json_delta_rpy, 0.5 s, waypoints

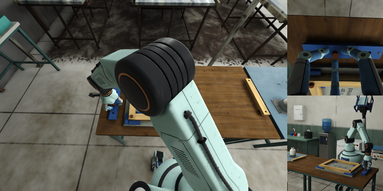R 274 468 40, 0 0 -100, 96 -29 0, 35, tips 0 -25 147, 22 13 147, -22 13 147. Base. Camera 36 224 669, 47 11 -88, 22 -98 0

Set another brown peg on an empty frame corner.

{"arm": {"position": {"x": 0.0, "y": 0.1, "z": -0.2}, "grip": 0.07, "thumb": {"thumb_x": 0.0, "thumb_y": 14.9, "thumb_z": -2.8}, "index": {"index_x": -14.3, "index_y": -8.2, "index_z": -3.6}, "middle": {"middle_x": 14.7, "middle_y": -8.3, "middle_z": -3.5}}, "base": {"forward": -0.1, "left": 0.1, "turn_left": 0.0}}
